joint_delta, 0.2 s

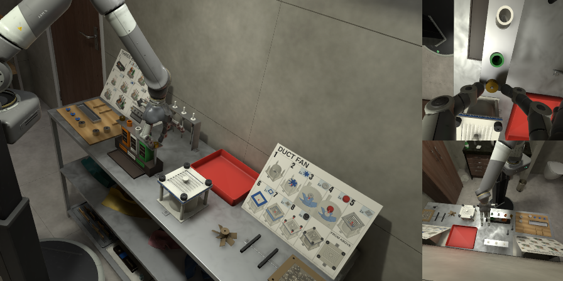R joints 44 44 -22 108 18 39 -62, 305 -460 175, 0 -1 -100, 84 -54 0, 30, tips 0 -28 176, 30 125 157, 0 25 178, -30 124 157. Torso joints 937. Base. Camera -779 -708 978, 82 2 -57, 11 -99 13

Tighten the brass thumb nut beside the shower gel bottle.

R534500542495451490384501t500500500i500500500m500500500r500500500 B500500500
